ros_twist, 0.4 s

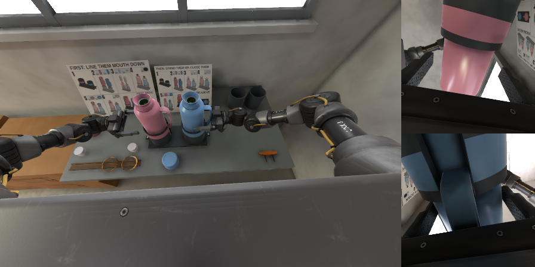R 498 -6 168, 0 100 2, -100 0 0, 104. L 499 271 164, 0 -100 1, 100 0 0, 110. Base. Camera 116 -4 693, 49 -3 -87, -6 -100 0

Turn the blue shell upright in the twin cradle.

right_twist: {linear: {x: 0.000, y: 0.001, z: -0.003}, angular: {x: -0.01, y: -0.01, z: 0.00}}
right_gripper: {position: 0.110}
left_twist: {linear: {x: 0.000, y: 0.000, z: 0.000}, angular: {x: 0.00, y: 0.00, z: 0.00}}
left_gripper: {position: 0.110}
cmd_vel: {linear: {x: 0.000, y: 0.000}, angular: {z: 0.000}}
